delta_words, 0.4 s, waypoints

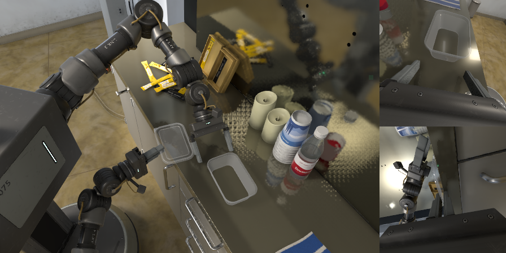R -102 818 578, 78 -1 62, 1 100 0, 6. L 89 796 546, 30 64 -70, -92 0 -40, 108. Camera 821, 0 77 64, 100 0 0

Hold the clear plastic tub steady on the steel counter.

R down 1 tipaway 0 open 1 L right 3 down 5 near 4 tipaway 0
